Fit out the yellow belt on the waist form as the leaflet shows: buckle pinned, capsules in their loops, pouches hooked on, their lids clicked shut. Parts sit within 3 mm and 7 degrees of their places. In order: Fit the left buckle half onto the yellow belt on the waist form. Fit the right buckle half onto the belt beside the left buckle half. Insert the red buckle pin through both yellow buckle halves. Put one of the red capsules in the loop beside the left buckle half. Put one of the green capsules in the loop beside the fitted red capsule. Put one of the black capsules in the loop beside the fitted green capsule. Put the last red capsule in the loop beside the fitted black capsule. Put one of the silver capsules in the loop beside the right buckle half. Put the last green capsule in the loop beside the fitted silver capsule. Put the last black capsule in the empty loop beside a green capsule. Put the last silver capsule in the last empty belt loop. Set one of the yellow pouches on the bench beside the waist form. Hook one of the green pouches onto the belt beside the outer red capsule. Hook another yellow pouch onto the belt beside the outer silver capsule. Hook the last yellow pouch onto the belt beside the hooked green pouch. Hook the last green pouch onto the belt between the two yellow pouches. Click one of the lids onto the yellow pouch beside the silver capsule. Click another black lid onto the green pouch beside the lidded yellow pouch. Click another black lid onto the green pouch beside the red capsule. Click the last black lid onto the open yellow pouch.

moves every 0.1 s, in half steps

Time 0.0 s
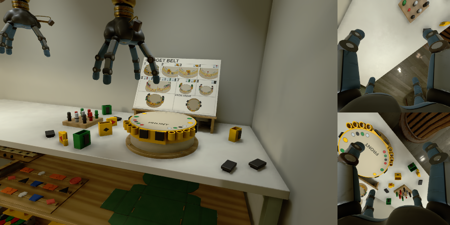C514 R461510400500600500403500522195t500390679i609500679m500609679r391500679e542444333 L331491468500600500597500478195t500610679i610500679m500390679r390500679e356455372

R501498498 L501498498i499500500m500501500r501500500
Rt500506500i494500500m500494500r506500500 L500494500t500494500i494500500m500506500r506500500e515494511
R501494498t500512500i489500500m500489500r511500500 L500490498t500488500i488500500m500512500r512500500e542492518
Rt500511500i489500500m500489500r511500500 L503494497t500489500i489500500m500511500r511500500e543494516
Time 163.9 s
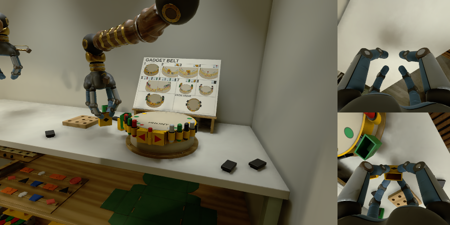C514 R431550433512599498402512518037t500471678i529499677m500528677r471501677e501460370 L276522499500600500597500477049t500535679i534500678m500465679r465500679e309487406

R525414508500488500500
R543424516498486501500
R562438517498486501500
R578456506500484500500
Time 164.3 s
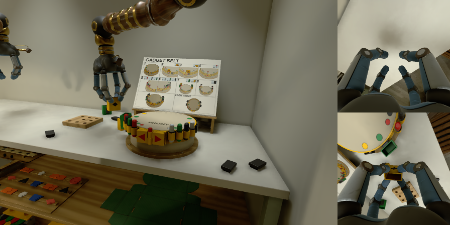C514 R442535437512599500401512507037t500471678i529499677m500528677r471500678e510450370 L276522499500600500597500477049t500535679i534500678m500465679r465500679e309487406

R589474491500484500500
R593488476498484501500
R597496466500484500500
R598498464500484500500e547458436
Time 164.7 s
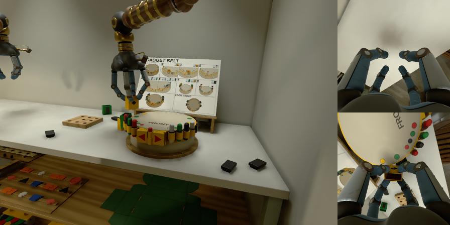C514 R463532432511599501401511494037t500471678i529499677m500528677r471500677e522441357 L276522499500600500597500477049t500535679i534500678m500465679r465500679e309487406

R598500464499484498500
R598500464499484498500
R596500464500484500500
R596500464500484500500i495502498m502493497
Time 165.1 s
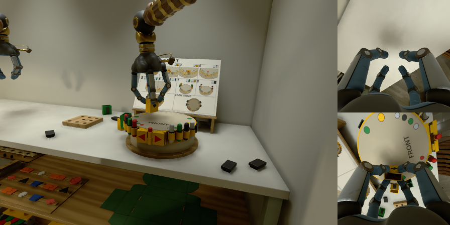C514 R485533424512599503402512482037t500471678i529499677m500528677r471500677e531432341 L276522499500600500597500477049t500535679i534500678m500465679r465500679e309486406

R596500464500484500500
R598498462500484500500
R598498462500484500500
R596498464500484500500
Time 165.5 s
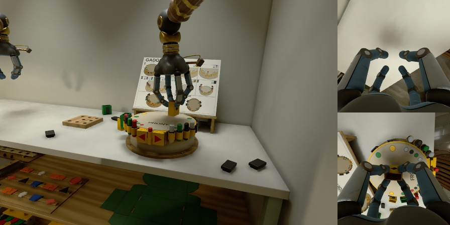C514 R507533416511599504406512469037t500471678i529499677m500528677r472500677e536423326 L276522498500600500597500477049t500535679i534500678m500465679r465500679e309486406

R594500465499486498500
R590502466499486498500
R583504468500486500500e507472465
R564508475502490499500e504482476
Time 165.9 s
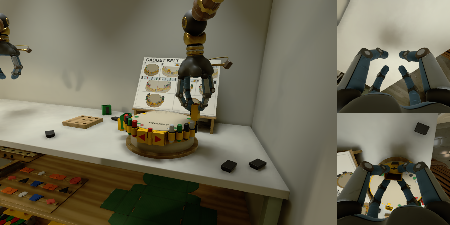C514 R527534409511599505409512459037t500471678i529499677m500528677r472500677e538416316 L276522498500600500597500477049t500535679i534500678m500465679r465500679e309487406

R543512483502494499500
R522512490499496498500
R505510497
R498504499
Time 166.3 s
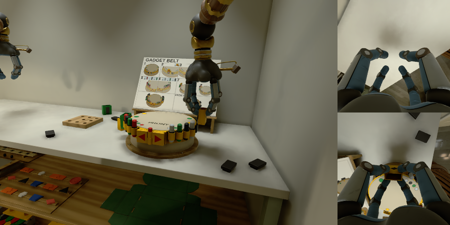C514 R532537408511599505411512457037t500471678i529499677m500528677r472500677e538416314 L276522499500600500597500477049t500535679i534500678m500465679r465500679e309486406

hold
hold
hold
Rt500505497m503493497r507497496
hold
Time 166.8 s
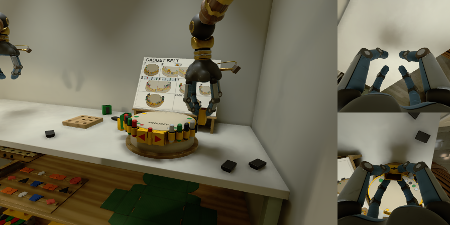C514 R532537408511599505411512457037t500472677i529499677m500528677r472500677e538416314 L276522498500600500597500477049t500535679i534500678m500465679r465500679e309487406

hold
hold
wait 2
R496498499
hold
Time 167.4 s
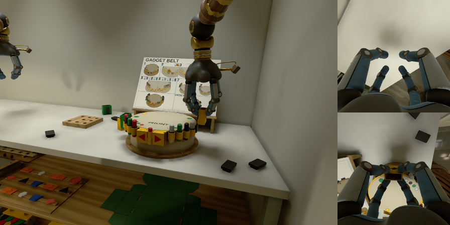C514 R531537408511599505411512457036t500472677i529499677m501528677r472500677e538416314 L276522498500600500597500477049t500535679i534500678m500465679r465500679e309487406

R496496499
hold
hold
hold
R499500498502500501500
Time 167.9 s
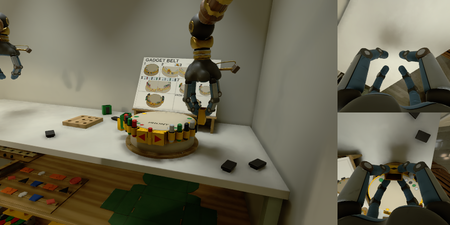C514 R531537408511599505411512457036t500472677i529499677m501528677r472500677e538416314 L276522498500600500597500477049t500535679i534500678m500465679r465500679e309487406

R499502498503502503500
R497508497503504503500
R498512499
R496512499502500499500i494503498r506497498
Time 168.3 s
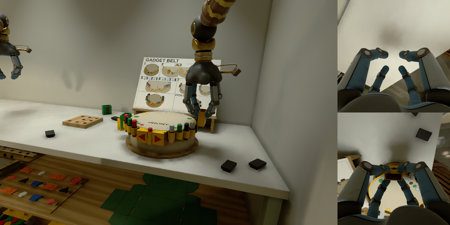C514 R531539408509599507409511459036t500472677i529499677m501528677r472500677e537418312 L276522498500600500597500477049t500535679i534500678m500465679r465500679e309487406

R494512500502500499500
R496512499
R496512499
R496510499
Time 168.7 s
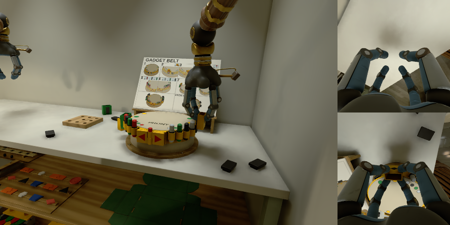C514 R531543408509599507409511459036t500472677i529500677m501528677r472500677e537421313 L276522499500600500597500477049t500535679i534500678m500465679r465500679e309486406

R495506497
hold
R498498499
hold
hold
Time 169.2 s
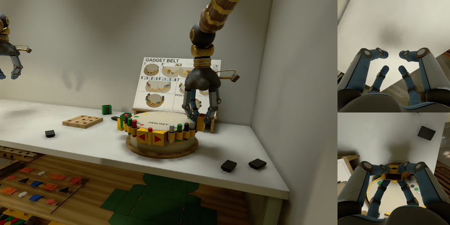C514 R531544408509599507410512459036t500472677i529500677m501528677r472500677e536421313 L276522498500600500597500477049t500535679i534500678m500465679r465500679e309487406

R498500499
R498504499t500504499i496501498m501495498r505497498
R498510499t500501499i499500499m500498499r502499499
R498512499t500499500i501500500m500501500r499500500
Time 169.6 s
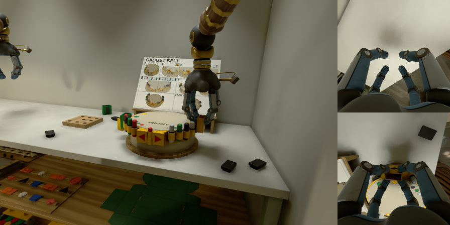C514 R531546408509599507410511459038t500471677i529499677m500528677r471500677e536422313 L276522498500600500597500477049t500535679i534500678m500465679r465500679e309487406

R498510499t500499500r499500500
R498506499t500498500i502501500m500502500r498500500
Rt500498500i503501500m501503500r498499500
Rt500494500i507501500m501508500r493499500
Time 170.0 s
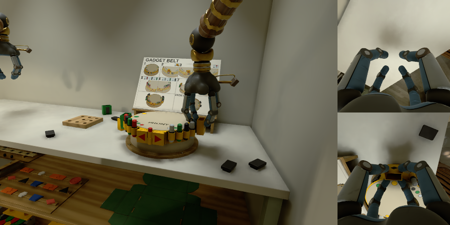C514 R531547408509599507410511459043t500468677i532499677m500531678r469501678e536424314 L276522498500600500597500477049t500535679i534500678m500465679r465500679e309487406

Rt500490501i510502501m500509501r490499501
hold
Rt500496501i504500501r496500501
R497496497m500504501
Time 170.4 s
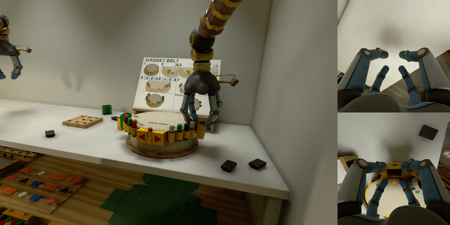C514 R531547408509599507410511459059t500459678i541500678m500538678r460500678e536424314 L276522498500600500597500477049t500535679i534500678m500465679r465500679e309486406

R496490499
R492480502
R478472510500502500500
R459468517498506499500
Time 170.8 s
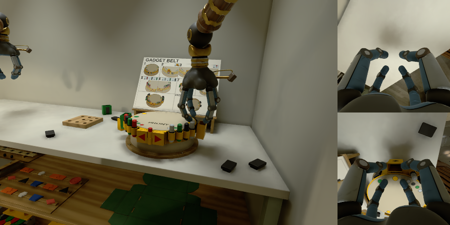C514 R528543410509599507409511460061t500460678i541500678m500541679r460500679e536422314 L276522498500600500597500477049t500535679i534500678m500465679r465500679e309487406

R437472529498508499500m499500500
R422478541498508501500
R413484546496508501500
R410486544496510499500
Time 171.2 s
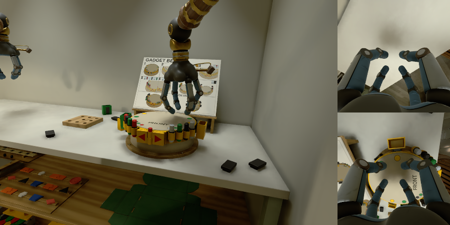C514 R511538419510599504407511466061t500460679i541500678m499541679r460500679e536424324 L276522499500600500597500477049t500535679i534500678m500465679r465500679e309486406

R410486544496510499500m501500500
R410488544496510499500e483518583
R408490545496510501500
R408496545496508501500
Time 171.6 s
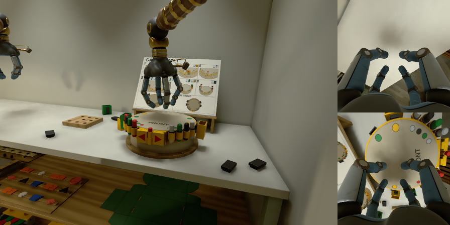C514 R491536429510599500404510474061t500460679i541500678m500541679r460500679e532429341 L276522499500600500597500477049t500535679i534500678m500465679r465500679e309486406

R410504544498508499500
R410510544498510501500
R412514544498510501500
R412516544498510501500
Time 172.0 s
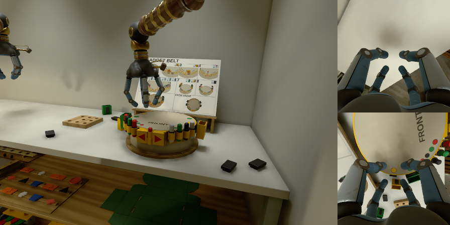C514 R472539439510599497402509481061t500460679i541500678m500541679r460500679e523437358 L276522499500600500597500477049t500535679i534500678m500465679r465500679e309487406

R412518544496510501500e445528583
R414518543496510501500
R418520542498508501500
R425520536500508500500
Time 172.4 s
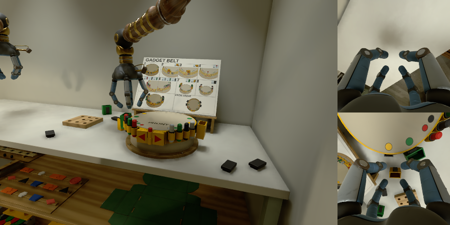C514 R455543448509599493401508487061t500460679i541500678m500541679r460500679e511443374 L276522499500600500597500477049t500535679i534500678m500465679r465500679e309486406

R443522525500506500500
R461524518500504500500
R479520508
R494512502
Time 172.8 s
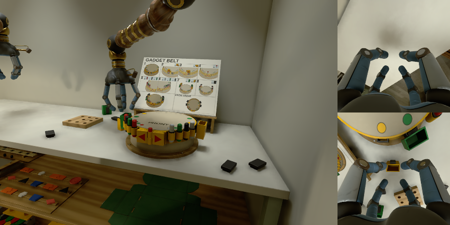C514 R445549453509599492401509490061t500460679i541500678m500541679r460500679e503447381 L276522499500600500597500477049t500535679i534500678m500465679r465500679e309486406

R501506498
hold
hold
hold
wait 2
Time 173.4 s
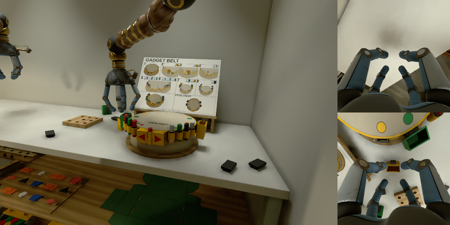C514 R446549453509599493401508490061t500460679i541500678m500541679r460500679e503448381 L276522499500600500597500477049t500535679i534500678m500465679r465500679e309486406

R503500497
hold
hold
hold
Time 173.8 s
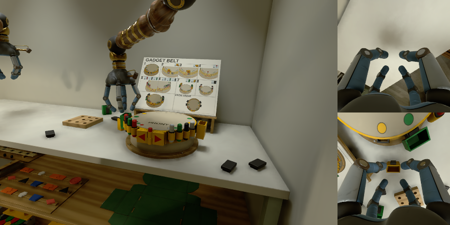C514 R446550453509599493401508490061t500460679i541500678m500541679r460500679e503448381 L276522499500600500597500477049t500535679i534500678m500465679r465500679e309486406

R501504498
R501510498
R502520499
R504530499500502500500
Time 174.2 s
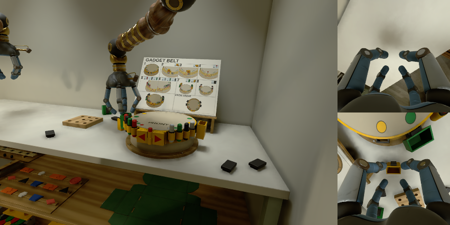C514 R446552453509599492401508490061t500460679i541500678m500541679r460500679e502449381 L276522499500600500597500477049t500535679i534500678m500465679r465500679e309486406

R504534499e486510508
R502532499
R501526498
R499522496t500502500i498500500m500497500r502500500
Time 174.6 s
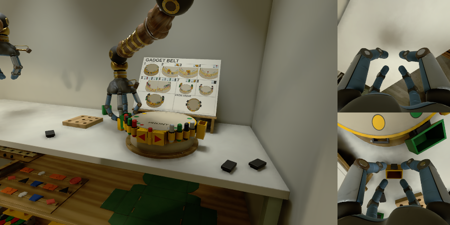C514 R447560453509599492401508491061t500460679i541500678m500541679r460500679e500452381 L276522499500600500597500477049t500535679i534500678m500465679r465500679e309486406

R501514498t500504500i496500500m500495500r504500500
R499508498t500504500r504500500
R499502498t500504500i496500500m500495500r505500500
Rt500504500i496500500m500495500r505500500
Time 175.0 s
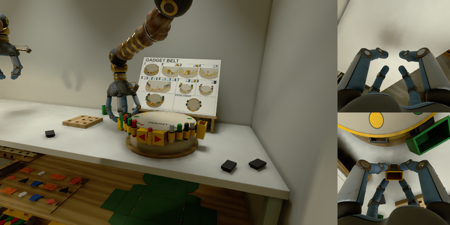C514 R447562453509599492401508491051t500465678i536500678m500535679r465500679e499453381 L276522499500600500597500477049t500535679i534500678m500465679r465500679e309486406

Rt500504500i496500500m500495500r505500500
Rt500504500i496500500m500495500r505500500
Rt500501500i499500500m500498499r502500499
Rt500503498i495500498m500494497r506500497
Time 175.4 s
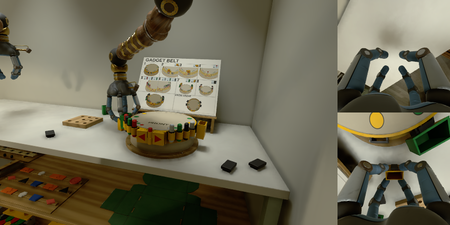C514 R447562453509599492401508491046t500467679i534500679m500532679r467501679e499453381 L276522499500600500597500477049t500535679i534500678m500465679r465500679e309486406

R499498498t500506497i491501496m500490495r510499495
R501488498t500507496i489501495m500489495r511499495
R503474497
R511456493t500505498m502493498
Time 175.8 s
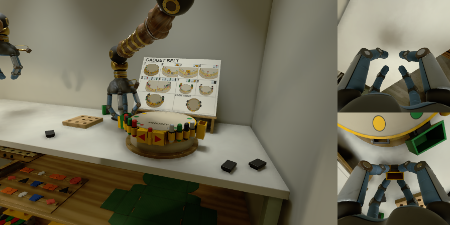C514 R447558453509599493401509491038t500470677i531499677m499527677r471501677e500452380 L276522499500600500597500477049t500535679i534500678m500465679r465500679e309486406

R522440488r508498497
R537428484m503495498r506497498
R549424481e545456482
R553430480r506496497
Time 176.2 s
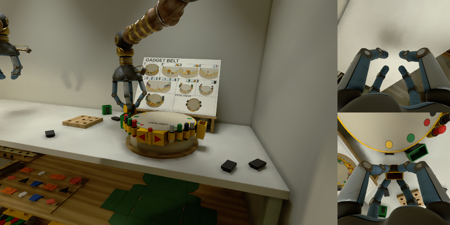C514 R456543449509599493401509491037t500470677i530499677m499527677r472501677e509444375 L276522499500600500597500477049t500535679i534500678m500465679r465500679e309486406

R550440479
R539460484m503496498r505497498
R526480489t500505498m504496498r505497498
R513496493
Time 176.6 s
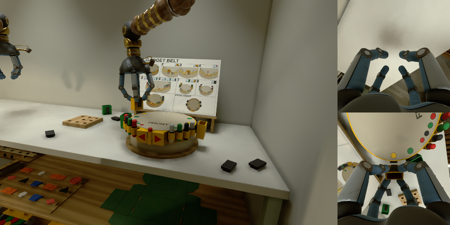C514 R464536447509599493401508491037t500470677i530499677m500526677r473500677e516439370 L276522498500600500597500477049t500535679i534500678m500465679r465500679e309486406

R503504497
R499504498r505496498
hold
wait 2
R499500498
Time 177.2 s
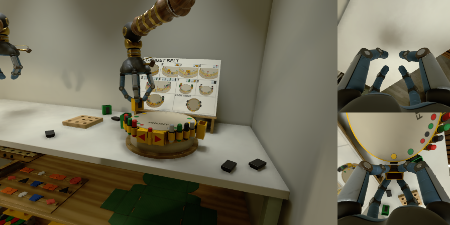C514 R464536446509599492401508491036t500470677i530499677m500526677r473500677e516439369 L276522499500600500597500477049t500535679i534500678m500465679r465500679e309486406

hold
hold
hold
R499500498500502500500
R501504498501504502500i492501497m504497499r504495498
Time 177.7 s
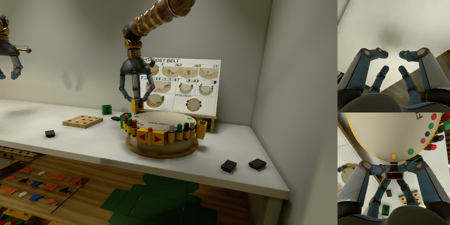C514 R464537447509599492401508491036t500470677i530499677m500526677r473500677e516439370 L276522499500600500597500477049t500535679i534500678m500465679r465500679e309486406

R501510498
R501512498502502501500
R501514498
R503514495
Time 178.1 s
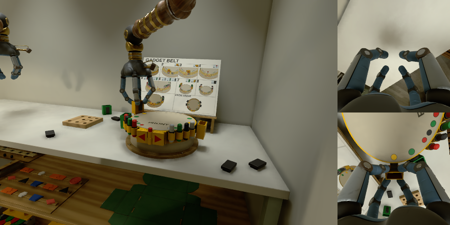C514 R465540447508599493400507493037t500470677i530499677m500527677r473500677e516441368 L276522499500600500597500477049t500535679i534500678m500465679r465500679e309486406

R501514496
R501514498
R501510498m505497498
R501506496i492501496
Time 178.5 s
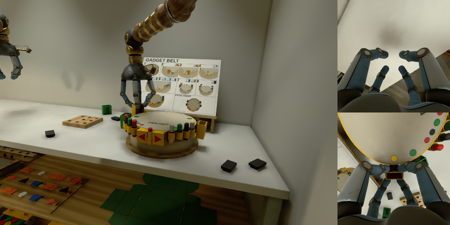C514 R465543446508599493400507493036t500470677i530499677m500526677r473500677e515443368 L276522499500600500597500477049t500535679i534500678m500465679r465500679e309486406

hold
R499500498t500505497
Rm505498499
hold
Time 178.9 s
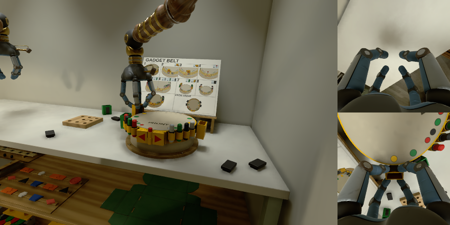C514 R465544446508599493400507493036t500471676i530499676m500526676r473500677e515443368 L276522499500600500597500477049t500535679i534500678m500465679r465500679e309486406

Rt500505498
R501502498
R501508498t500504499i494501498m503498500r503496499
R499518496t500501499i498500499m501499500r501499500
